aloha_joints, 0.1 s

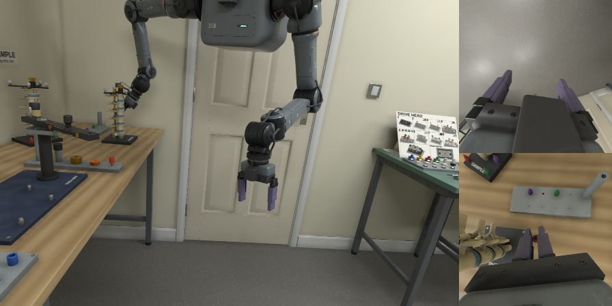R joints -9 92 -95 99 45 -24 -64, 104 -650 925, 46 -34 -82, -59 -81 0, 14. L joints -26 7 0 106 -1 -80 1, 272 301 841, 0 11 -99, -5 -99 -11, 94. Torso joints 615. Base. Camera 960 623 1213, -81 -51 -29, -56 82 11
[-0.451, 0.119, 0.008, 1.851, -0.025, -1.399, 0.018, 1.00, -0.155, 1.608, -1.652, 1.720, 0.780, -0.427, -1.116, 0.15, 0.615, 0.000, 0.000, 0.000]

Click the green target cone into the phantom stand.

[-0.452, 0.119, 0.008, 1.851, -0.025, -1.399, 0.018, 1.00, -0.184, 1.538, -1.671, 1.806, 0.882, -0.558, -1.190, 0.00, 0.615, 0.000, 0.000, 0.000]
